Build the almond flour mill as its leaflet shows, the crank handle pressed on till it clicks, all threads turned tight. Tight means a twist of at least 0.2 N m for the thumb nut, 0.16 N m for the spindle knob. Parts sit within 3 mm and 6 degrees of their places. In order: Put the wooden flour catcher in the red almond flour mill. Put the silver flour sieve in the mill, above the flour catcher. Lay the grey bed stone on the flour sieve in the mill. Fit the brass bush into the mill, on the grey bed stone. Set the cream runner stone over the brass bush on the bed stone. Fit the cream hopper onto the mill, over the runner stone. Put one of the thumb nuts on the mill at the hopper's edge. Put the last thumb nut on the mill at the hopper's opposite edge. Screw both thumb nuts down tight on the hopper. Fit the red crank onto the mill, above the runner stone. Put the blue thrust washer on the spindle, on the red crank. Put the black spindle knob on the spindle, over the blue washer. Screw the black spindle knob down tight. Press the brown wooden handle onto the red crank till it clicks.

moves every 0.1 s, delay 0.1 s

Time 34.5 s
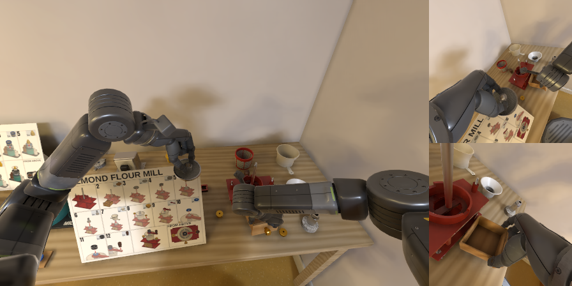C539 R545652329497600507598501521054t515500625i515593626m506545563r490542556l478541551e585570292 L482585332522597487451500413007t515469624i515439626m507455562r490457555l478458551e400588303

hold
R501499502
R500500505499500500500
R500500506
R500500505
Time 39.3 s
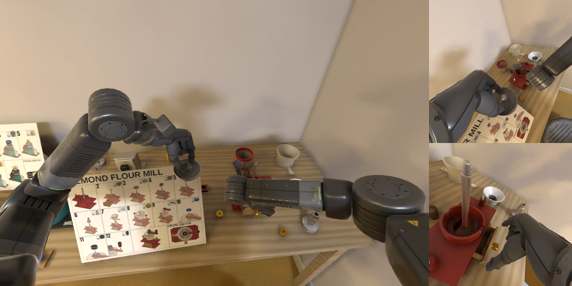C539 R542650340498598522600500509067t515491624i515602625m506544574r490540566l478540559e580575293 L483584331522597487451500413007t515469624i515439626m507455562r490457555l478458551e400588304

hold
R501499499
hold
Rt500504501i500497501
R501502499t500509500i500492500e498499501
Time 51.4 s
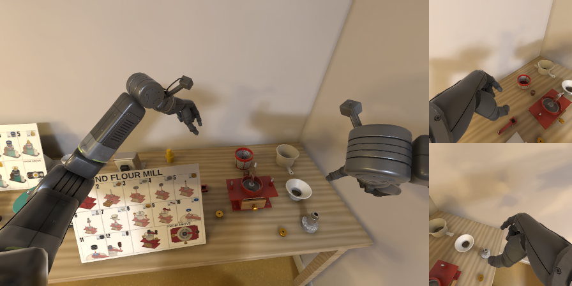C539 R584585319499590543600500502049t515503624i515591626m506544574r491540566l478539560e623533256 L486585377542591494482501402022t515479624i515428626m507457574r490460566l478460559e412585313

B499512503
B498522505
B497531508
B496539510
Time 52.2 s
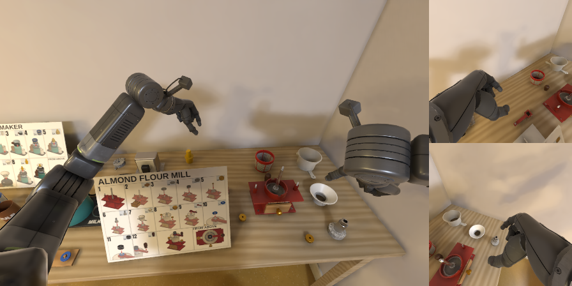C539 R583585319499590543600500502049t515503624i515591626m506544574r491540566l478539560e622532257 L486585377542591494482501402022t515479624i515428626m507457574r490460566l478460559e411585312

B493564516
B493566517
B493567517
B493567516
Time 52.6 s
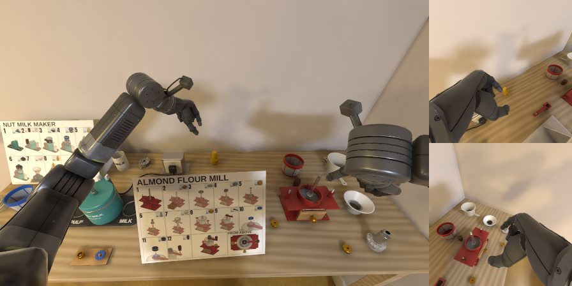C539 R584585319499591543600500502049t515503624i515591626m506544574r491540566l478539560e623533256 L486585377542591494482501402022t515479624i515428626m507457574r490460566l478460559e411585312

B493564515
B494559514
B495553514
R504500498500500500500 B495548513
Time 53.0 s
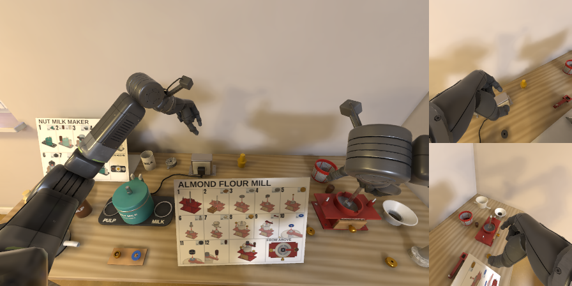C539 R584585319499591542600500502049t515503624i515591626m506544574r491540566l478539560e624533256 L487585377542590494482502402022t515479624i515428626m507457574r490460566l478460559e413585312

B496542510
B497533508
B498525506
B499516504
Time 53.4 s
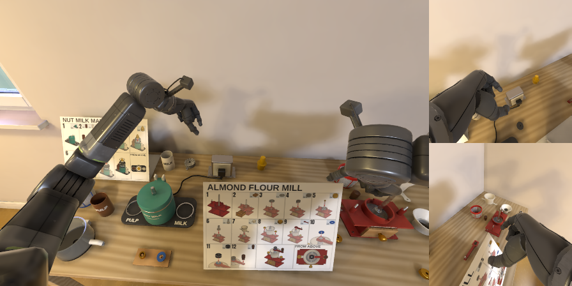C539 R584585319500591542600499502049t515503624i515591626m506544574r491540566l478539560e624533256 L487585377542590494482502402022t515479624i515428626m507457574r490460566l478460559e413585312

B500507502
B500505502
B501511503
B502521505
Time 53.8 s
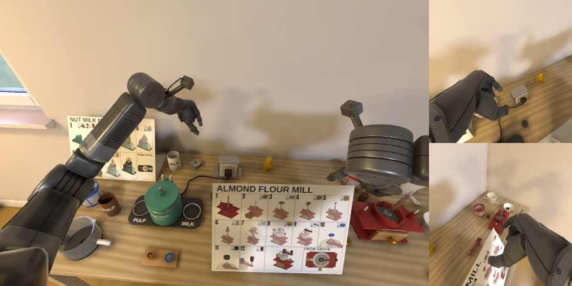C539 R584585319499591542600500502049t515503624i515591626m506544574r491540566l478539560e624533256 L487585377542591494482501402022t515479624i515428626m507457574r490460566l478460559e412585313

B502531507
B502539510
B503546512
B504552513
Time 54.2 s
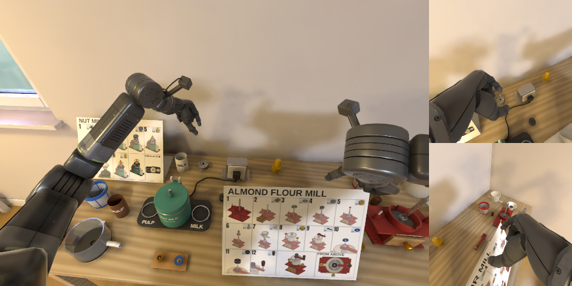C539 R583585320499591542600500502049t515503624i515591626m506544574r491540566l478539560e621532258 L485585377542591494482501402022t515479624i515428626m507457574r490460566l478460559e410585312

B504557514
B504561515
B505564517
B505566517
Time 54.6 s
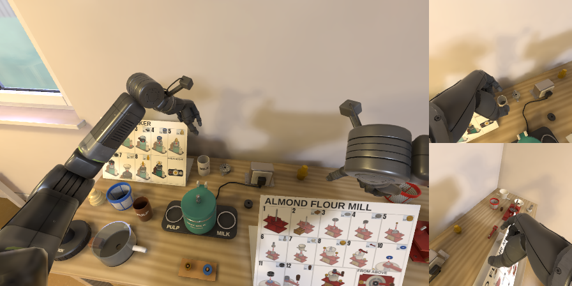C539 R584585319499591542600500502049t515503624i515591626m506544574r491540566l478539560e622533257 L486585377542591494482501402022t515479624i515428626m507457574r490460566l478460559e411585313

B505566517
B504565517
B504563516
B504560515
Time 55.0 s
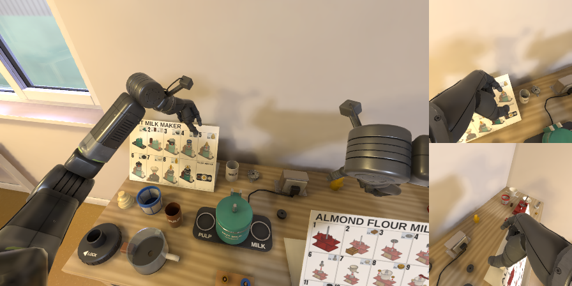C539 R584585319499591542600500502049t515503624i515591626m506544574r491540566l478539560e624533256 L487585377542591494482501402022t515479624i515428626m507457574r490460566l478460559e412585312

B504556514
B504550513
B503543511
B503536509
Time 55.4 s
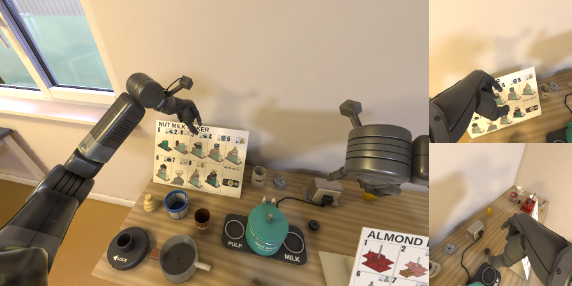C539 R584585319500591542600499502049t515503624i515591626m506544574r491540566l478539560e622533257 L487585377542590494482501402022t515479624i515428626m507457574r490460566l478460559e411585312

B502528507
B502518505
B501509503
hold
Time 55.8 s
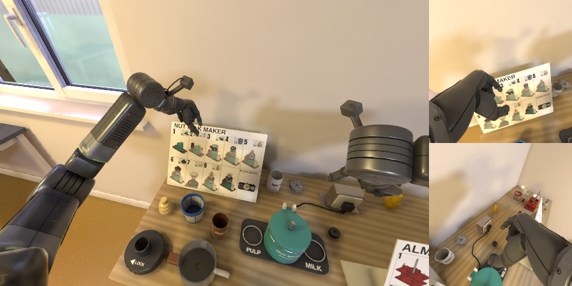C539 R585585319500591542600499502049t515503624i515591626m506544574r491540566l478539560e625533256 L487585377542590494482501402022t515479624i515428626m507457574r490460566l478460559e413585312

hold
hold
hold
hold
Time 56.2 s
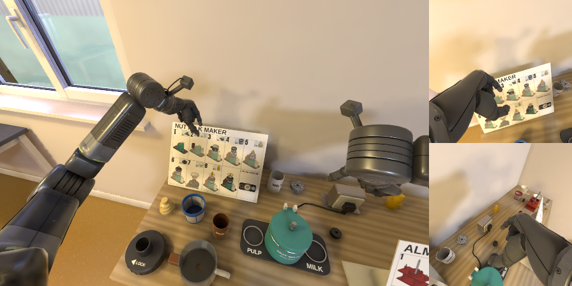C539 R584585319499591542600500502049t515503624i515591626m506544574r491540566l478539560e622533257 L486585377542591494482502402022t515479624i515428626m507457574r490460566l478460559e411585313

hold
hold
hold
R501500500
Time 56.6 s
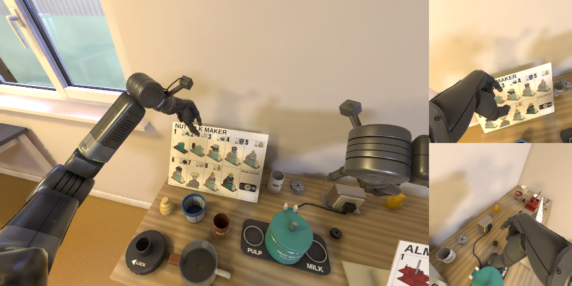C539 R584585319499591542600500502049t515503624i515591626m506544574r491540566l478539560e623533257 L486585377542591494482501402022t515479624i515428626m507457574r490460566l478460559e412585312

R502506504
R503514511
R505528523
R508541534
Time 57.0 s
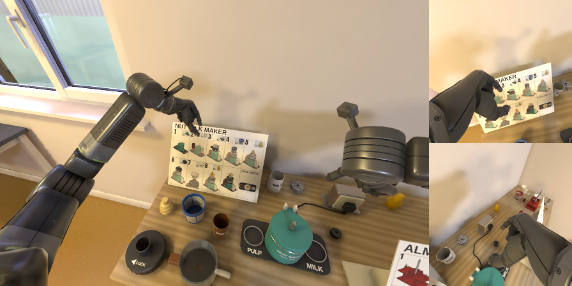C539 R584588322499591542600500502049t515503624i515591626m506544574r491540566l478539560e623534258 L486585377542591494482502402022t515479624i515428626m507457574r490460566l478460559e412585313

R510550540e489523523
R511554543e486524525
R511554544e485526525
R511554543e483528524
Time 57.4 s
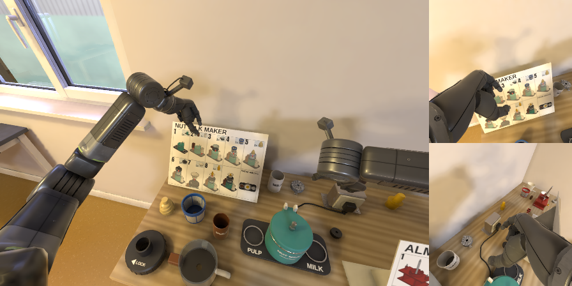C539 R589609339499591542600500502049t515503624i515591626m506544574r491540566l478539560e617545269 L486585377542591494482501402022t515479624i515428626m507457574r490460566l478460559e412585312

R511555544
R511555544
R511555544
R511553543e466536525
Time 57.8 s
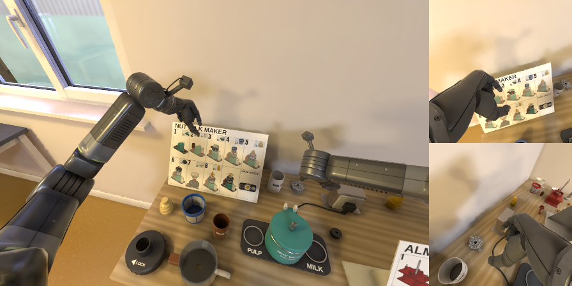C539 R593629355499591542600500502049t515503624i515591626m506544574r491540566l478539560e611556277 L486585377542591494482502402022t515479624i515428626m507457574r490460566l478460559e412585312

R510548537
R508540529
R505530516
R502521506
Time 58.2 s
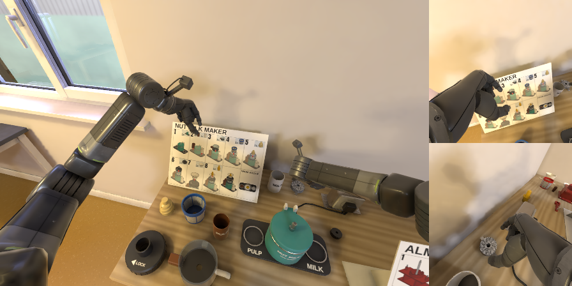C539 R597649370499591542600500502049t515503624i515591626m506544574r491540566l478539560e598569284 L486585377542591494482501402022t515479624i515428626m507457574r490460566l478460559e412585312

R500511500
hold
hold
R501506503
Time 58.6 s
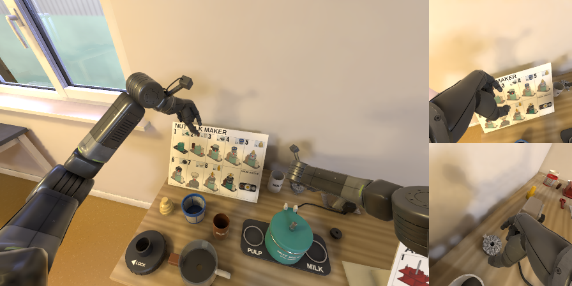C539 R597655372499591542600500502049t515503624i515591626m506544574r491540566l478539560e595574285 L486585377542591494482502402022t515479624i515428626m507457574r490460566l478460559e412585312

R502515506500500501500
R501521507
R502521506
R500518503
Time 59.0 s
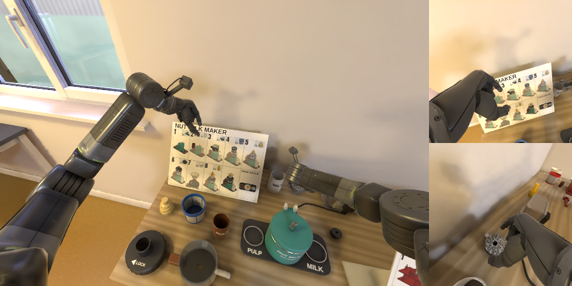C539 R598660374499591542600501502049t515503624i515591626m506544574r491540566l478539560e591579286 L486585377542591494482501402022t515479624i515428626m507457574r490460566l478460559e412585312

R501514500
R500507499
R500502499
hold
